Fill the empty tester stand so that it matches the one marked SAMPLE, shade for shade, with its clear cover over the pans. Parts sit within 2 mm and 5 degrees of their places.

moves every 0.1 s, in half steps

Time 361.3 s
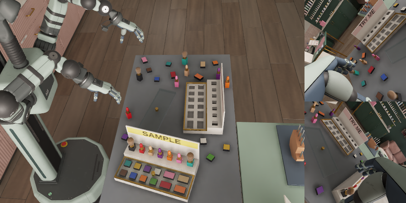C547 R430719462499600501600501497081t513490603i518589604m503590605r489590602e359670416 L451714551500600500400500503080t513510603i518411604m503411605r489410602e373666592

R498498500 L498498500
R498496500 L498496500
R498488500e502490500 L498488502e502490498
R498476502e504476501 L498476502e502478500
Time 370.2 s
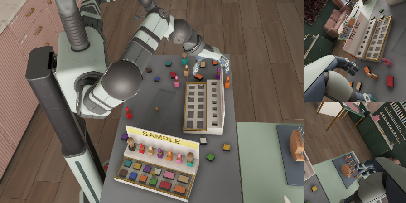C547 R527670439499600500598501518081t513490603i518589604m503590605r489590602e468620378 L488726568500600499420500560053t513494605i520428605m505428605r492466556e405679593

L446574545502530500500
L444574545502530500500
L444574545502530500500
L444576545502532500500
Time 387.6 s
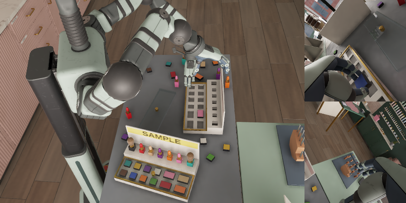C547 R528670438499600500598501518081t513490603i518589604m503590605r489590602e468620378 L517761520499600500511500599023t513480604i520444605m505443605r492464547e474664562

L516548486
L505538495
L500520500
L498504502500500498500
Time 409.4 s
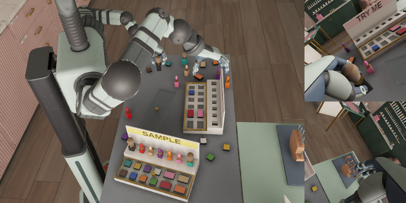C547 R527670438499600500598501518081t513490603i518589604m503590605r489590602e468621378 L482749547501595470400500495019t513476604i519444605m506444605r492465547e393695587

L551486479498470498500e578432533
L536490489500476500500e580390533
L525494497502480500500e594360520
L523494493500482498500e599374501
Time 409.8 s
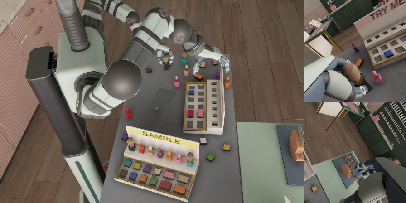C547 R527670439499600500598501518081t513490603i518589604m503590605r489590602e468620378 L490748545507596471403500477019t513476604i519444605m506444605r492464547e411673593

L528494484498484498500
L543492483500476500500
L553492479500468500500
L558496475498466500500
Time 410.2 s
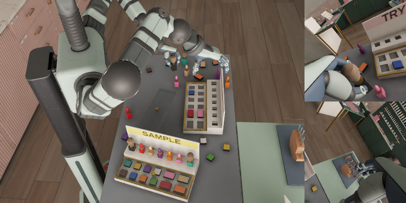C547 R527670439499600500598501518081t513490603i518589604m503590605r489590602e468621378 L501746541513595473409500458019t513476604i519444605m506444605r492464547e436655587

L560496476498464500500
L559496478500464500500
L559496478500464498500
L559498478500464498500
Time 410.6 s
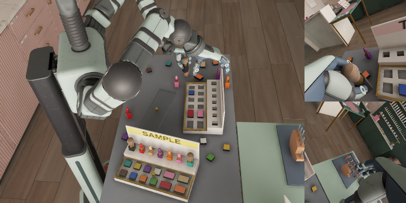C547 R528670438499600500598501518081t513490603i518589604m503590605r489590602e468621378 L515746536520595477423501436019t513476604i519444605m506444605r492464547e462647569

L559500480500462500500
L557504479500462500500
L559506480500464500500
L559508482500464500500
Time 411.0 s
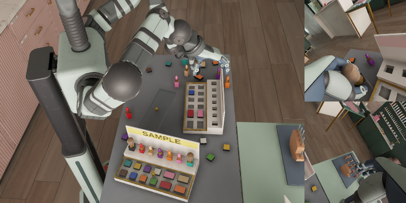C547 R528670438499600500598501518081t513490603i518589604m503590605r489590602e468621378 L529747532525595483444500417019t513476604i519444605m506444605r492464547e476649550

L559510482500464498500e543540435
L557514481500464498500
L555518481500464500500
L551524481500466500500
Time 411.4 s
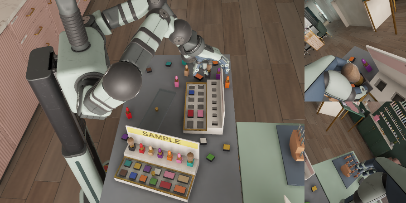C547 R528670438499600500598501518081t513490603i518589604m503590605r489590602e468620378 L542751527529595491469500405019t513476604i519444605m506444605r492464547e484658535

L545530484500468498500
L532532490500472498500
L517528496500480500500
L504514501500490498500
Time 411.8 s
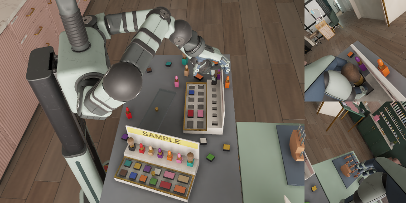C547 R528670438499600500598501518081t513490603i518589604m503590605r489590602e468620378 L548758525530595496487500401019t513476604i519444605m506444605r492464547e488669523

L498502502500496498500
L498498502
hold
hold
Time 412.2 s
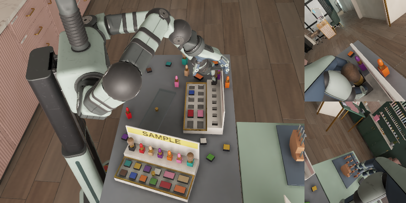C547 R527670438499600500598501518081t513490603i518589604m503590605r489590602e468620378 L548758525531595497488500401019t513476604i519444605m506444605r492464547e488671522

hold
hold
L496498503
L495498505
hold
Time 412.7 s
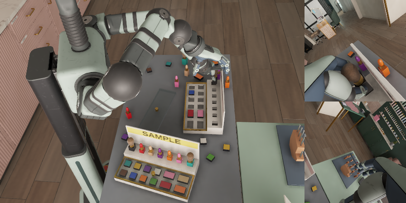C547 R528670438499600501598501518081t513490603i518589604m503590605r489590602e468620378 L548758526531595497488500401019t513476604i519444605m506444605r492464547e488670522

Li500507499m499507498r500499500
hold
hold
L496500503502500500500
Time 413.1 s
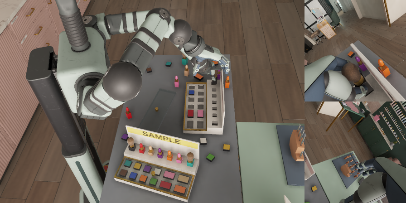C547 R528670438499600500598501518081t513490603i518589604m503590605r489590602e468620378 L548758526531595497488500401019t513476604i520444605m505444605r492463547e488670522

L495504505506500501500
L495506505506500501500
L496506503
L496508501
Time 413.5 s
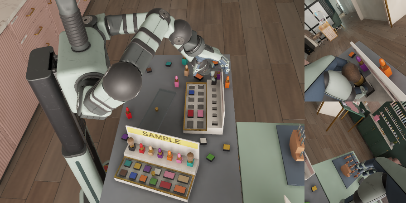C547 R528670438499600501598501518081t513490603i518589604m503590605r489590602e468620378 L548760527531595500488504401019t513476604i520444605m505444605r492463547e488672521

L498508502
L498508502
L496510499
L496510501
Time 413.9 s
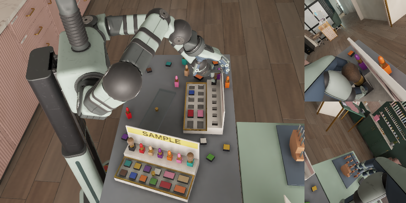C547 R528670438499600500598501518081t513490603i518589604m503590605r489590602e468620378 L548762527530595500488504401019t513476604i520444605m505444605r492463547e488674520

L498510502
L498510502
L498510502
L498506502
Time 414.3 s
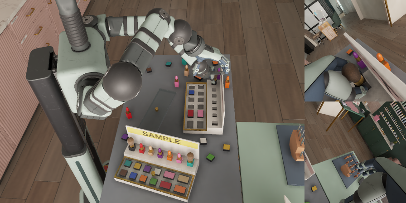C547 R528670438499600500598501518081t513490603i518589604m503590605r489590602e468620378 L548765527531595500488503401019t513476604i520444605m505444605r492463547e488676519

hold
hold
Lt502488497i499506498
Lt501494499i500503499m500503499
Lt499500500i500499500m500500501
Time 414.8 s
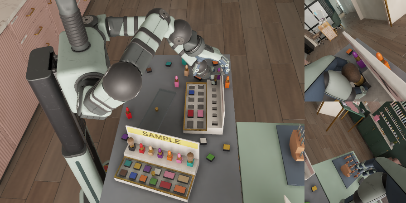C547 R528670438499600500598501518081t513490603i518589604m503590605r489590602e468620378 L548765527531595500488504401019t513477604i520444605m505444605r492463547e488676519

Lt499500500m500499500
Lt500501500i500499500m500499500
Li500499500m500499499
Lt500501500i500498500m500498500
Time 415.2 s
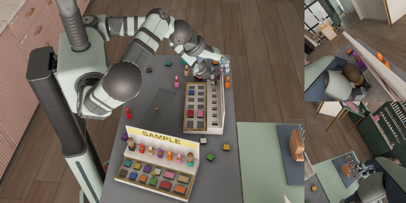C547 R528670438499600500598501518081t513490603i518589604m503590605r489590602e468620378 L548765527531595500488504401023t513478604i520443605m505443605r492463547e488676519

Lt500505500i500494500m500495500r500500501
Lt500507500i500494500m500494500r500501504
Lr500503505
Lr500502506
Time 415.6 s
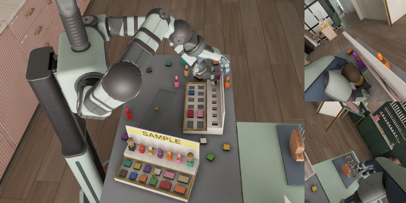C547 R528670438499600500598501518081t513490603i518589604m503590605r489590602e468620378 L548765527531595500488504401034t512484604i520437605m505437605r492465550e488676519

Lr500501505
hold
L498494502r500500502
L498488502
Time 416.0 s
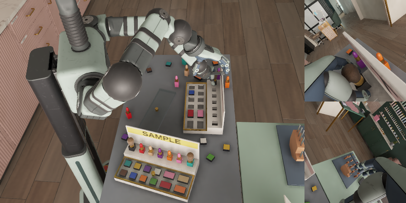C547 R528670438499600500598501518081t513490603i518589604m503590605r489590602e468620378 L548765527531595500488504401036t512485604i520436605m505436605r492466555e488676519

L498474502
L498460502500498502500
L498444502499494504500
L498430502501494504500e497454490
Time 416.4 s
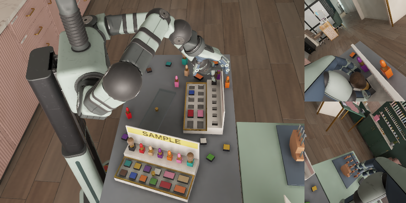C547 R528670438499600500598501518081t513490603i518589604m503590605r489590602e468620378 L548756527529596500490503401036t512485604i520436605m505436605r492466555e488670520

L491416505501494504500e492430485
L481408510499492506500e485416488
L459416521499492508500e478410499
L435436536499492508500e472414516
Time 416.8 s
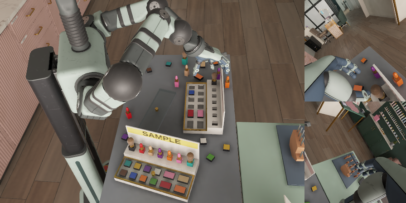C547 R528670438499600501598501518081t513490603i518589604m503590605r489590602e468620378 L544738529525597502495503400036t513485604i520436605m505436605r492466555e485651519

L419458546499490506500e468426526
L411472551499490506500e469440536
L409486550499492508500e473458549
L409494548499492508500
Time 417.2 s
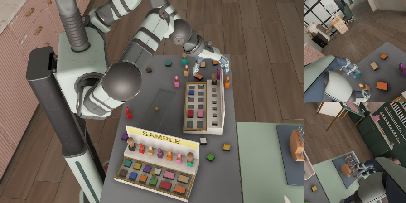C547 R527670438499600500598501518081t513490603i518589604m503590605r489590602e468620378 L525731539521598503502502400036t513485604i520436605m505436605r492466555e477637528

L409498548499490508500
L407502548499490508500
L409506548499492506500
L409510548499492506500
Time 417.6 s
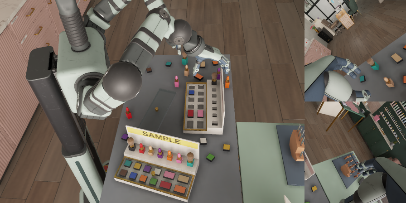C547 R528670438499600501598501518081t513490603i518589604m503590605r489590602e468620378 L505732550516599503508502400036t513485604i520436605m505436605r492466555e471632540

L409516547499492508500
L411522549499492508500
L413526547499490508500
L413532545499490508500
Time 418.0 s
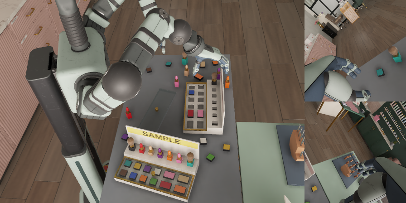C547 R527670438499600500598501518081t513490603i518589604m503590605r489590602e468620378 L485737561510599503515501401036t513485604i520436605m505436605r492466555e467632550

L418542542497492506500e491536551
L424554540497492506500e497548552
L435568534499492506500e513562538
L450578526499492506500
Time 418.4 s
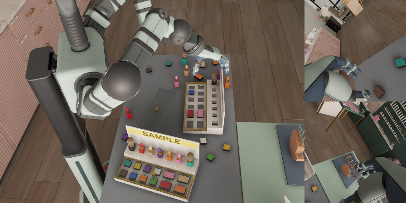C547 R527670438499600500598501518081t513490603i518589604m503590605r489590602e468621378 L469749570505600502521501402036t513485604i520436605m505436605r492466555e467643561

L470580516499492506500
L485574508499492506500
L494560501497494504500
L496546497
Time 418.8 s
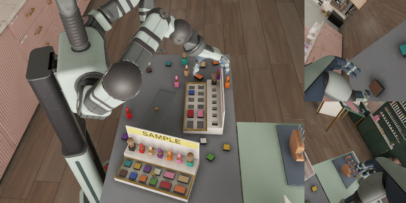C547 R528670438499600500598501518081t513490603i518589604m503590605r489590602e468621378 L465766572501600500526500403036t513485604i520436605m505436605r492466555e472657562

L498528500500498500500
hold
L498500498
hold
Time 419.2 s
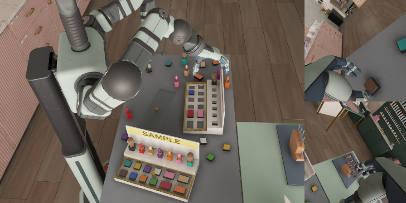C547 R527670438499600500598501518081t513490603i518589604m503590605r489590602e468621378 L465769572500600500527500404036t513485604i520436605m505436605r492466555e473661562

hold
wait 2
L500500498
hold
hold
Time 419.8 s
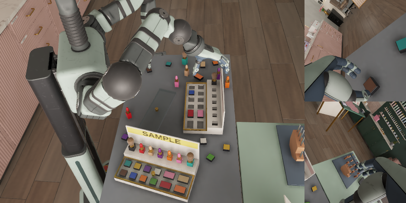C547 R528670438499600500598501518081t513490603i518589604m503590605r489590602e468621378 L465769572500600500527500404036t513485604i520436605m505436605r492466555e474661561

L498500500
L498510500
L496522497
L498530498
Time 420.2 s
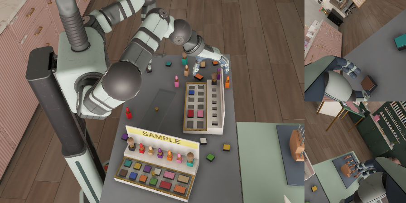C547 R527670438499600500598501518081t513490603i518589604m503590605r489590602e468621378 L465773572500600500527500404036t513485604i520436605m505436605r492466555e474664561

L498530500
L498522500
L498514500
hold
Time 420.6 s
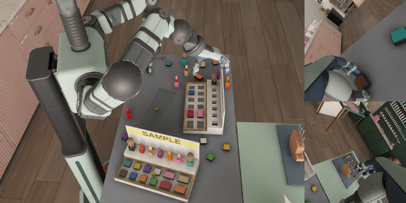C547 R528670438499600500598501518081t513490603i518589604m503590605r489590602e468621378 L465777572500600500527500404036t513485604i520436605m505436605r492466555e476668560

hold
hold
L498500498t500497500i500504500m500503500
Lt500495500i500505500m500505500
Li500505500
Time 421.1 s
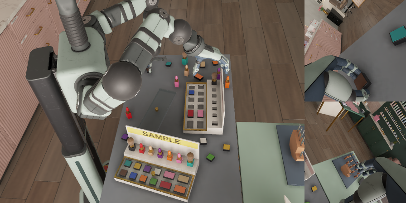C547 R528670438499600500598501518081t513490603i518589604m503590605r489590602e468621378 L465778572500600500527500404030t513482604i520440605m505439605r492466555e476669560

Lt500496500i500505500m500505500
Lt500496500m500504500
hold
Li499502499m500500499
Lt501493498i499504499m500502499r500500498
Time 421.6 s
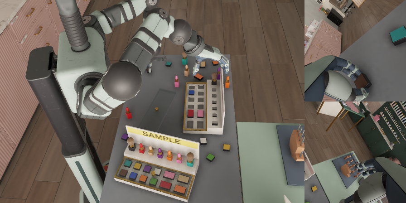C547 R528670438499600500598501518081t513490603i518589604m503590605r489590602e468621378 L465777572500600500527500404025t513481605i520443606m505442605r492466555e476669560

Lt501489497i499505498m500504498
Li499505499r500500498
L498492500i499506499m500505499r500500498
L500478500500502500500r500500498
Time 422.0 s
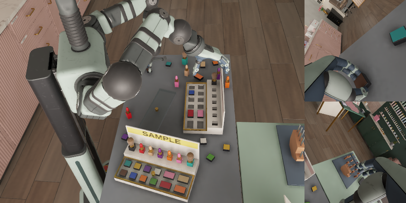C547 R528670438499600500598501518081t513490603i518589604m503590605r489590602e468621378 L465777572500600500527500404024t513479604i520442605m505442605r492466553e476668560

L504462497500506500500r500500498
L511448491500508500500r500500498e489456505
L523438481500508500500e493448493
L538434469500510500500t500490498r500500498
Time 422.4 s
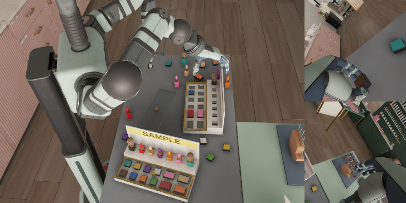C547 R527670438499600500598501518081t513490603i518589604m503590605r489590602e468620378 L468766570500600500522500402023t513479604i520443605m505443605r492466550e474659560

L554436457500512500500
L565446448500512500500
L572460443500512500500r500499498
L579470440500512500500
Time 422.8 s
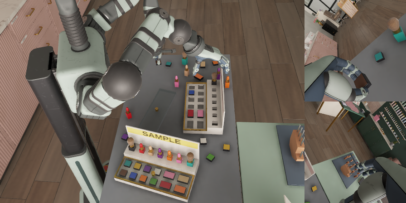C547 R528670438499600500598501518081t513490603i518589604m503590605r489590602e468620378 L482755559501600500513500401023t512479604i520443605m505443605r492466549e476648550

L581480438500512500500
L581490438500514500500
L579502438500514500500r500499499
L581512436500512500500
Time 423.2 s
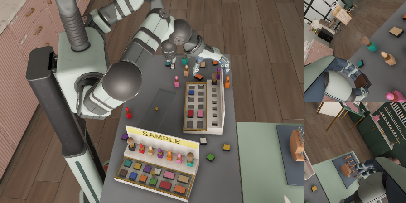C547 R528670438499600500598501518081t513490603i518589604m503590605r489590602e468620378 L500752545500600501503501400023t512479604i520443605m505443605r492465547e481648536

L577522439500512498500
L572534445498514498500
L563544454498512500500
L545550468500510498500
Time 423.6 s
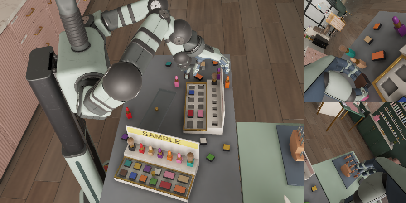C547 R528670438499600500598501518081t513490603i518589604m503590605r489590602e468620378 L517760532500600500494500400023t512479604i520443605m505443605r492464547e486657522

L527550477500508498500
L511542489500506498500
L503528496
L500512502500502500500
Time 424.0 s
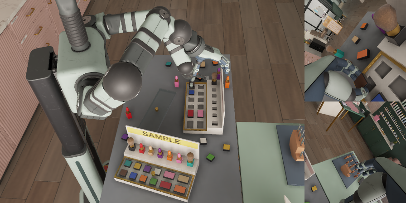C547 R528670438499600500598501518081t513490603i518589604m503590605r489590602e468620378 L521769529501600501489501401023t512479604i520443605m505443605r492464547e488666517

L498502502
hold
hold
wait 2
L497500504
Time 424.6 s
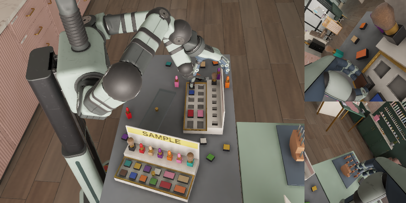C547 R528670438499600501598501518081t513490603i518589604m503590605r489590602e468620378 L521769529500600501489501401023t512479604i520443605m505443605r492464547e488667517

hold
hold
L498498502
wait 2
L496504501498498498500
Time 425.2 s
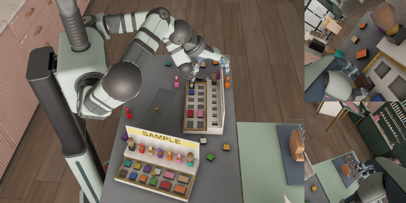C547 R528670438499600500598501518081t513490603i518589604m503590605r489590602e468620378 L521769529501600501489501401023t512479604i520443605m505443605r492464547e488667517

L496510501499496496500
L496510501501496496500
L498506502500498498500
L498506502
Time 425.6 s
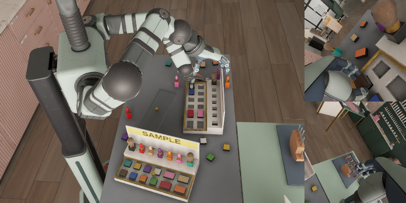C547 R528670438499600500598501518081t513490603i518589604m503590605r489590602e468620378 L521772529502600500491501400023t512479604i520443605m505443605r492464547e488668518

L498506502
L498504500
L498504500
hold
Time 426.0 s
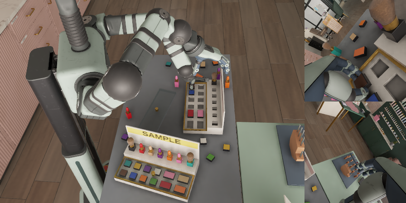C547 R528670438499600500598501518081t513490603i518589604m503590605r489590602e468620378 L521773529502600500491501400023t512479604i520443605m505443605r492464547e488670517

hold
hold
Lt502489498i500505499
Lt501492499i500504499m500504499
Lt500497500i500501500m500501500
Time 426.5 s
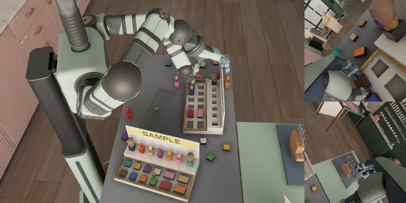C547 R528670438499600501598501518081t513490603i518589604m503590605r489590602e468620378 L521773529502600501491501400024t512480604i520443605m505443605r492464547e488670517

Lt499500500i499500500m500499500
Lt500501500i500499500
Li500499500m500498500
Lt500501499i500498500
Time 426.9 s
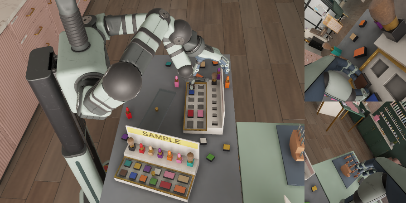C547 R528670438499600501598501518081t513490603i518589604m503590605r489590602e468620378 L521773529502600500491501400026t512481605i520442606m505442605r492464547e488670517

Lt500503499i500496500m500496500
Li500496500m500495501
Lt500502500i500495500
Lt500500501m500495501
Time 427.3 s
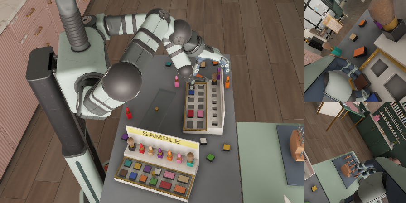C547 R528670438499600501598501518081t513490603i518589604m503590605r489590602e468620378 L521773529502600500491501400030t512483604i520440605m505441605r492464547e488670517

hold
L497494504i500496500m500495500
L497488504t500501500i500496500m500495501
L498482502m500497501
